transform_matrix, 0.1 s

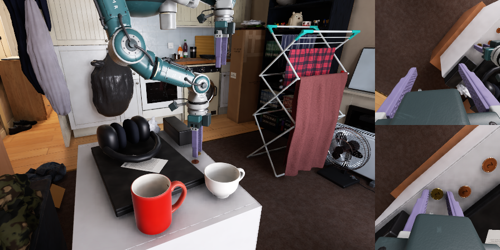R 219 -58 860, 0 0 -100, 0 -100 0, 32. L 241 145 1128, 0 0 -100, 0 -100 0, 80. Camera 425 -673 1214, -34 86 -37, 93 36 -1
right matrix: 1.000 0.002 0.001 0.219 0.002 -1.000 0.000 -0.058 0.001 0.000 -1.000 0.860; gripper: 0.032
left matrix: 1.000 0.000 0.000 0.241 0.000 -1.000 0.000 0.145 0.000 0.000 -1.000 1.128; gripper: 0.080

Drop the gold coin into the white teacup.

right matrix: 1.000 0.002 0.002 0.219 0.002 -1.000 0.001 -0.058 0.002 -0.001 -1.000 0.859; gripper: 0.020
